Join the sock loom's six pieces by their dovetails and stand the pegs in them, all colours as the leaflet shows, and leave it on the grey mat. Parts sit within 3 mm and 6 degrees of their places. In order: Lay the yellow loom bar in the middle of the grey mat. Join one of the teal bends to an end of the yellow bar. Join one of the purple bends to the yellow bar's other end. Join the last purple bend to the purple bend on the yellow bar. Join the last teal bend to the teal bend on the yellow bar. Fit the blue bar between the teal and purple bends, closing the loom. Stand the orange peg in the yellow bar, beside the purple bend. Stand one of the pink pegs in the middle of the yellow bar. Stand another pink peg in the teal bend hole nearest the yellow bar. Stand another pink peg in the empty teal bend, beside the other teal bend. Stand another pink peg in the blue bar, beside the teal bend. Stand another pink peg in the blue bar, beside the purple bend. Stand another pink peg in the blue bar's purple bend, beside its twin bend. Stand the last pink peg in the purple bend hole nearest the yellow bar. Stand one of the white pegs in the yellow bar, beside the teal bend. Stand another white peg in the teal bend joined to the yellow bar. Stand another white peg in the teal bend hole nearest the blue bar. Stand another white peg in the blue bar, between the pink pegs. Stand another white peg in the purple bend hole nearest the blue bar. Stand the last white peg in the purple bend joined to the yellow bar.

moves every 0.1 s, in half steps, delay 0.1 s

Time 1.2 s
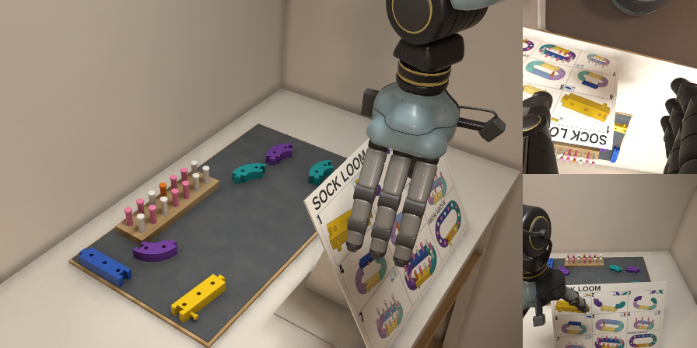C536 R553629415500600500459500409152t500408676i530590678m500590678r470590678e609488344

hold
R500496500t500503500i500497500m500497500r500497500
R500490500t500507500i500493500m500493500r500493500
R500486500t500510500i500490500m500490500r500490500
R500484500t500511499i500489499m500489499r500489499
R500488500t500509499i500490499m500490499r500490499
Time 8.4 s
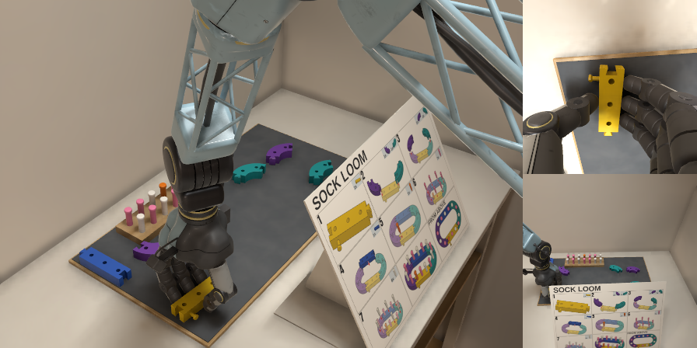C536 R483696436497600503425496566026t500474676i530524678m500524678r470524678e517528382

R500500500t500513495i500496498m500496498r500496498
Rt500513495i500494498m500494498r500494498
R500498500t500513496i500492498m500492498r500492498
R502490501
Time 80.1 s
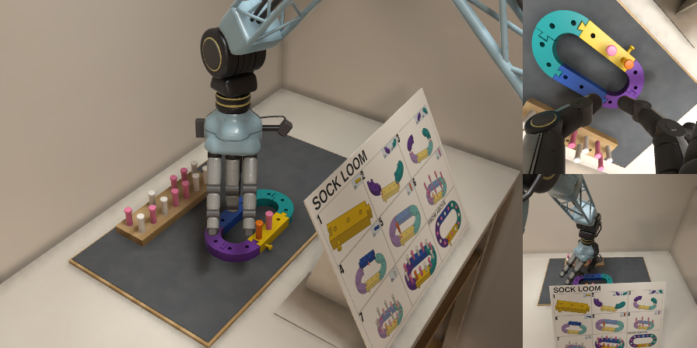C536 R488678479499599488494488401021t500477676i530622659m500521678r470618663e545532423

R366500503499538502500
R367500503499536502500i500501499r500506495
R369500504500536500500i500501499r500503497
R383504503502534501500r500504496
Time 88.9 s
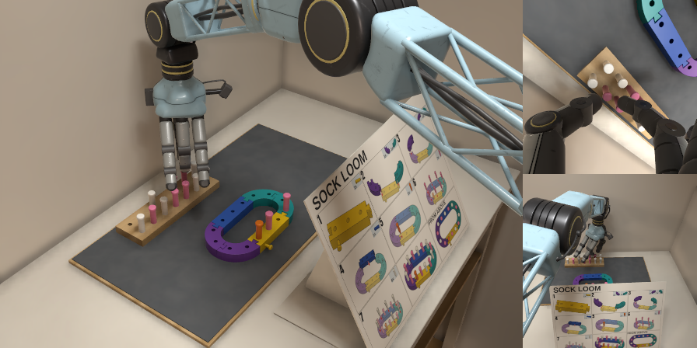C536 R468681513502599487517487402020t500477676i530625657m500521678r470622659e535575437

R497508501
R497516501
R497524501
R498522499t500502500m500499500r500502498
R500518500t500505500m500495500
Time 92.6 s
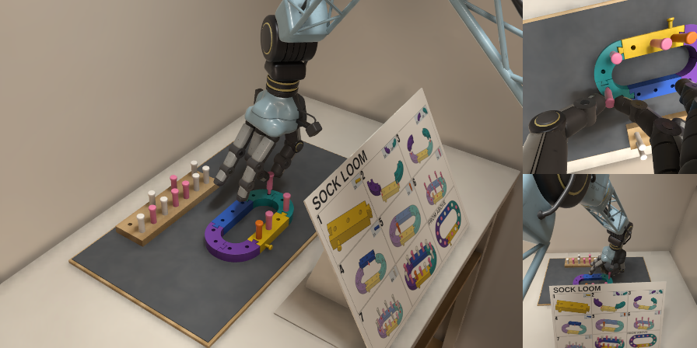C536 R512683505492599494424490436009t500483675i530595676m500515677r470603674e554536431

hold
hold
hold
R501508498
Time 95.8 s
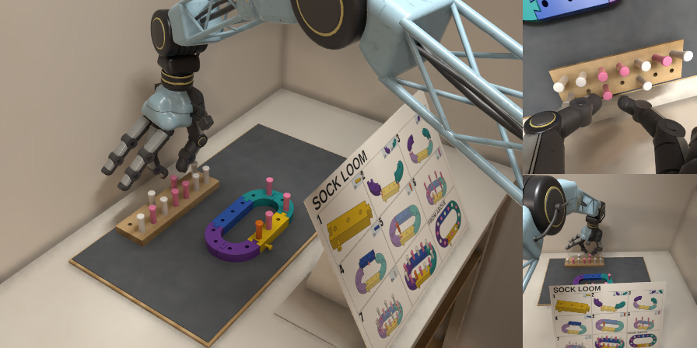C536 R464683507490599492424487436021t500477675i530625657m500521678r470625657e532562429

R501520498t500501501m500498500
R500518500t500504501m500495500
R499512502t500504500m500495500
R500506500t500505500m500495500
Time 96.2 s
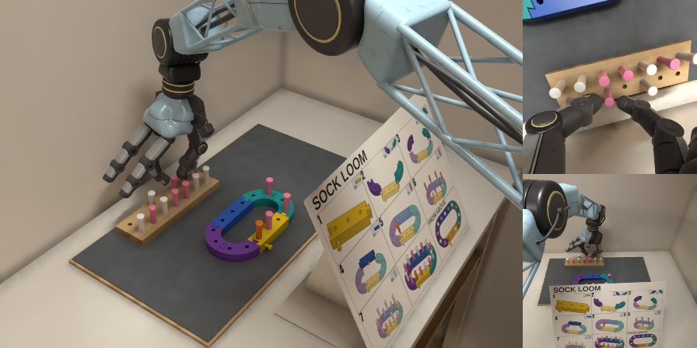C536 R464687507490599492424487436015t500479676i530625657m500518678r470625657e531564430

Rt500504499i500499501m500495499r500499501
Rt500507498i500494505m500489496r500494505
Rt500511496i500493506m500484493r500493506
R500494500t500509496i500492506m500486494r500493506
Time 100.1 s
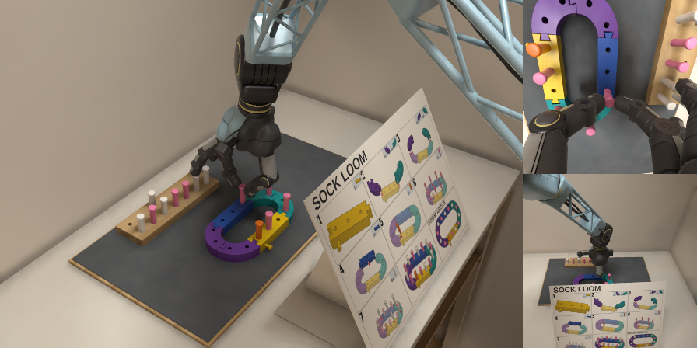C536 R499685497489599507419487557010t500482676i530595676m500515678r470599675e533535414

Ri500500499
Rt500499500m500501500
Rt500499500i500501500
Rt500496500i500502499m500503500r500502499
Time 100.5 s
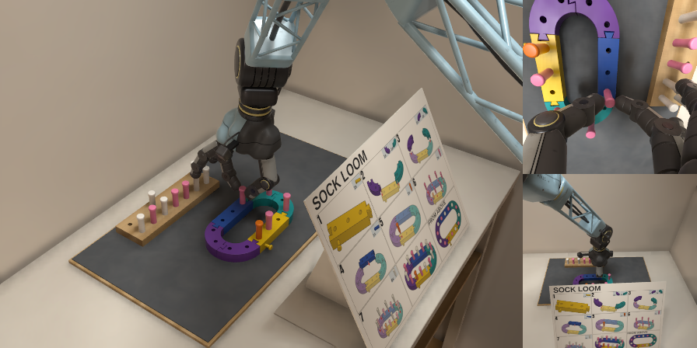C536 R499686497489599507419487557013t500480676i530595675m500517678r470599675e533536414

R500492500t500495500m500504500
R498484499500502500500t500497500i500503499r500503498
R492468499500506500500t500499500i500515492r500513492
R481460499500514500500i500517491r500514491
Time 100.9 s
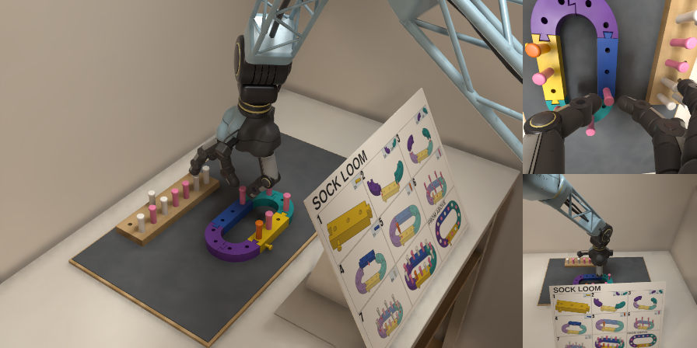C536 R499683497489599507420487558021t500477676i530600673m500521678r470603673e533534413

R452466496500530500500i500520487r500515490
R425484494500548500500i500515489r500511491
R405496490500560500500i500510492r500510491e416550441
R398498492500566500500i500506495r500507494
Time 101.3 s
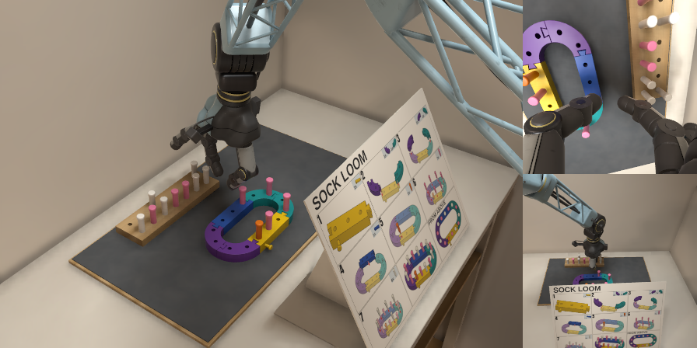C536 R486678497492599510441487579021t500477676i530621660m500521678r470619662e522538404

R400500491500564500500i500504497r500505496
R408506494502560501500r500503498
R431514496502546501500
R458518496502528501500
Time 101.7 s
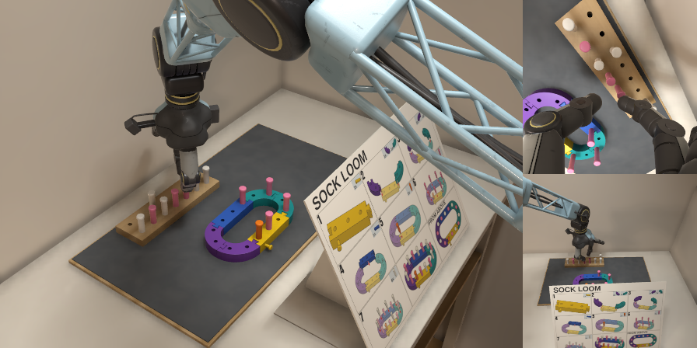C536 R468679495497599512478487597021t500477676i530625657m500521678r470625657e509551395

R483514500500512500500
hold
hold
hold
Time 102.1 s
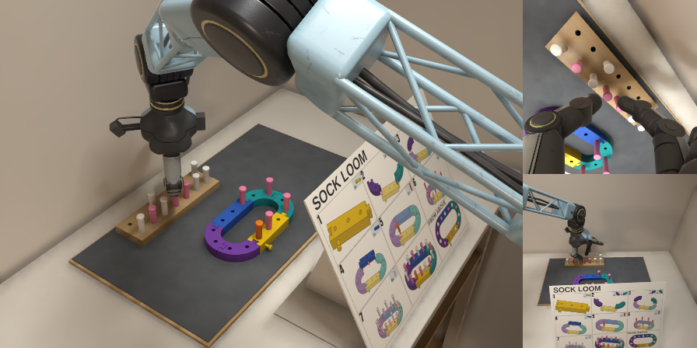C536 R466681495498599512483487598021t500477676i530625657m500521678r470625657e507554395

hold
R504510501
R506518502
R504524501
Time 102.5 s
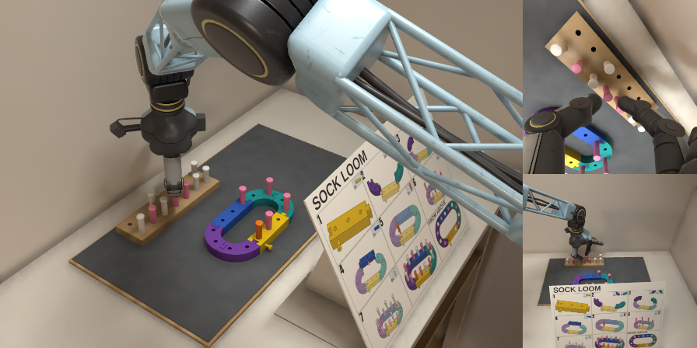C536 R466683495498599512483487598021t500477676i530625657m500521678r470625657e507555396

R502520501t500501500m500498500
R500516500t500505500m500494500
R500510500
R500506500t500505500
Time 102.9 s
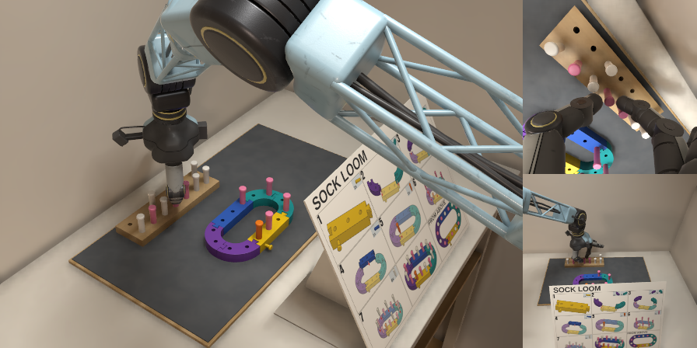C536 R466687495498599512483487598014t500480676i530625657m500517678r470625657e507556396

Rt500502500m500497499
Rt500505498i500496504m500491496r500498502
Rt500508496i500493506m500484493r500493506
R500494500i500493506m500485494r500491508
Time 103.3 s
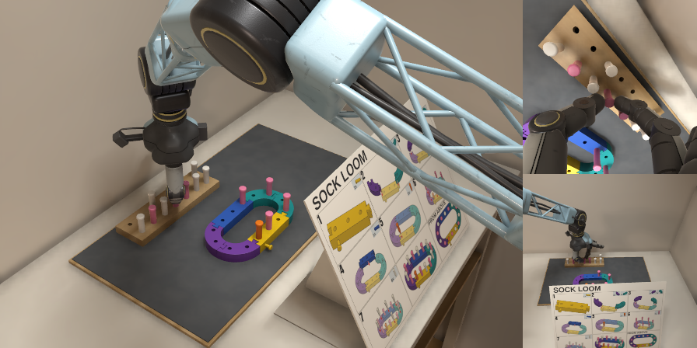C536 R466687495498599513483487598009t500482675i530622659m500514677r470623659e507557396

R502484501t500509497i500492506r500491507
R503466499500504500500t500510496i500492506m500485494r500492506
R508454497500510500500i500492506r500493505
R519454490500524500500i500492505m500484494r500497502
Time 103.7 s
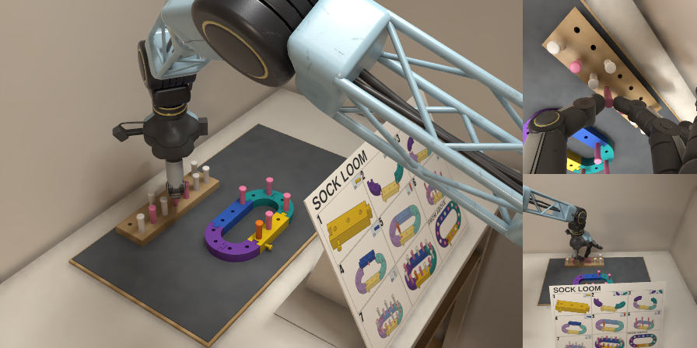C536 R467681495498599513486487598009t500482675i530613667m500514677r470609670e508553395

R533468481500542500500i500492505m500485494e488480461
R548484472500562500500i500492505r500501499
R558496467500576500500i500492505
R567502466501584498500
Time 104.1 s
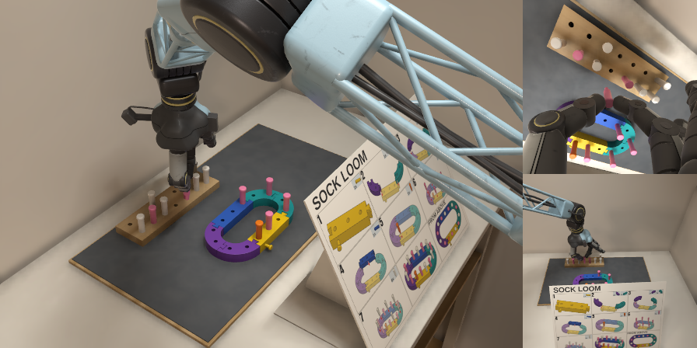C536 R476677490502599513525487596009t500482675i530603673m500514677r470604673e505549386

R565502468499584497500
R556504468498574499500t500509497m500486495
R546508475498560499500e484514474
R532514485501538498500r500505497
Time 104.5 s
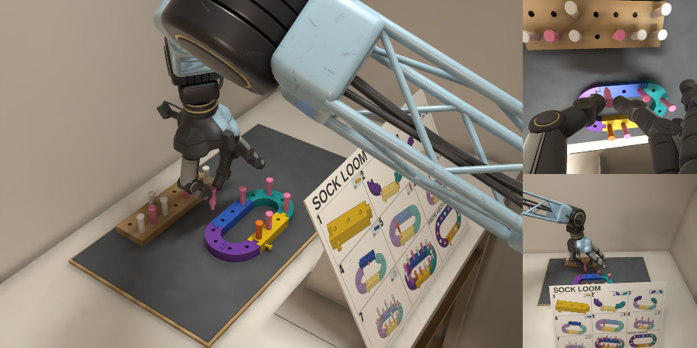C536 R488677484508599509570488570009t500482675i530600675m500514678r470603673e502550380

R516518491499520497500m500487495
R505512498t500508497m500488495
Rt500507497m500489495
Rm500490496
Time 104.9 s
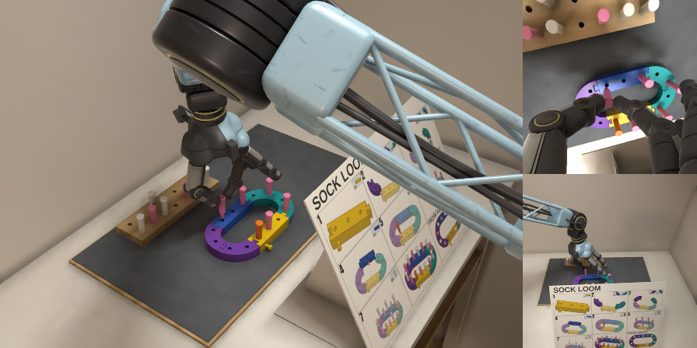C536 R490680483510599508576487564009t500482675i530600675m500514678r470607671e501552379

Rt500507498m500491496
hold
R499502502t500507497m500490496
R499506504
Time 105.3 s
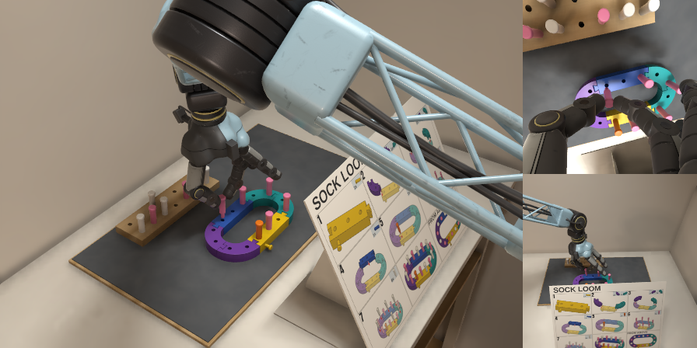C536 R490680483510599508576487564009t500482676i530600675m500514678r470608671e501552379

R498508506
R500508504
R502506501
R503506499t500508497m500488495
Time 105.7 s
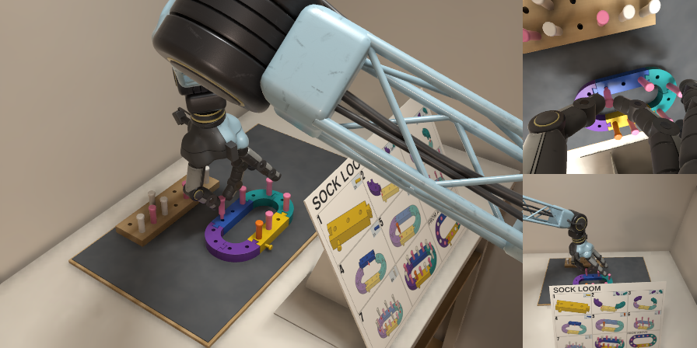C536 R490682484510599508576487564009t500482675i530600675m500514678r470608671e501553380

R503508499
R503512499
R501510498
hold
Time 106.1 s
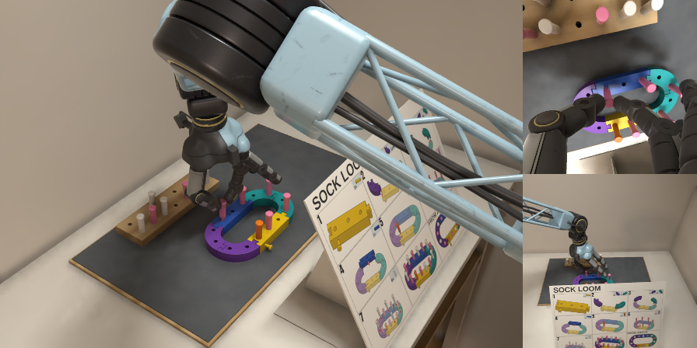C536 R490684484510599508576487564009t500482675i530600675m500514678r470608671e500554381

hold
hold
R500506500
R500512500t500507498m500491497
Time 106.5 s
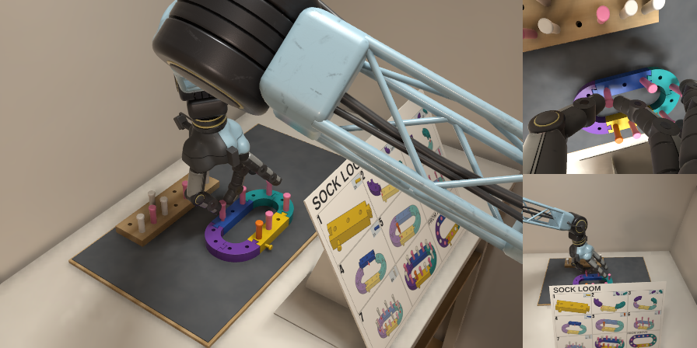C536 R490684484510599508576487564009t500482675i530600675m500514678r470608671e500554381

R500514500t500502499m500497499
R500510500t500499500m500501500
hold
Rt500499500
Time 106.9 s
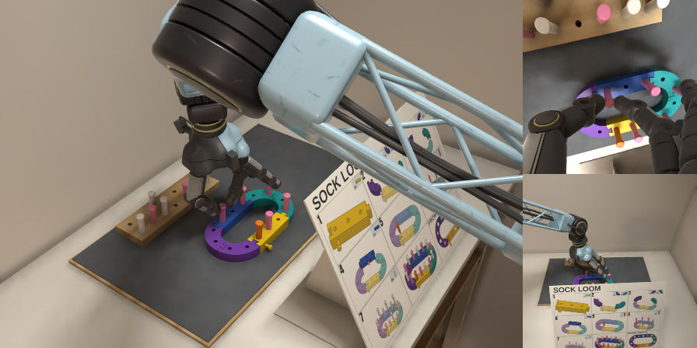C536 R490686484510599508576487564012t500481675i530600675m500516678r470608671e500555381

Rt500499500m500501500
R500498500t500497500m500503500
R500490500500502500500t500496500
R494478500500504500500
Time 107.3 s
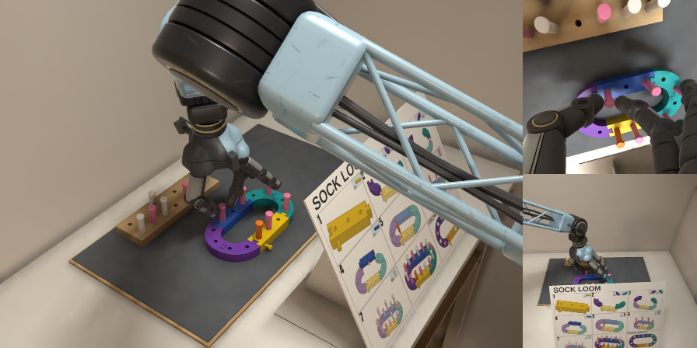C536 R490685484510599508576487564016t500478675i530600675m500518678r470608671e500555381

R472466500500516500500t500499500i500512493m500503500r500508494
R447460498500530500500i500515491r500507495
R417470497500546500500i500514491r500513490
R396486495500556500500i500508494
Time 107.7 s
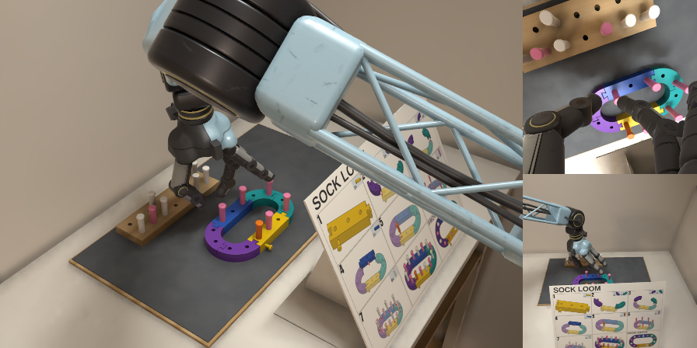C536 R480679483511599506587487548020t500477675i530613667m500521678r470614666e498558379

R387500496500562500500i500505496r500506495e476578507
R390506495500560500500i500505496r500505495e483578517
R417512497499546502500i500505495r500504496e490564524
R451518500499528502500i500505496r500505496
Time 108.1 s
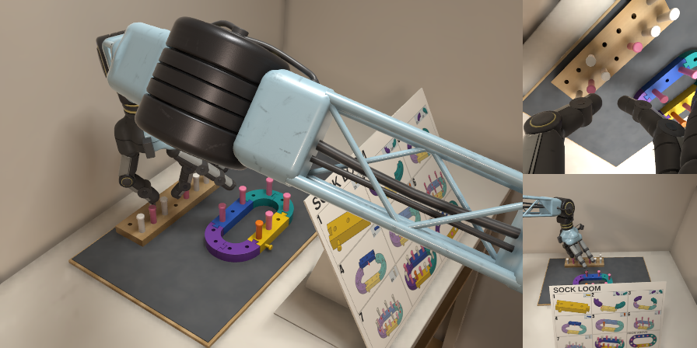C536 R459679482514599502599486510021t500477675i530617664m500521678r470622659e494573381

R482518502499514502500i500505496
R494510500
Ri500505496
Ri500504496
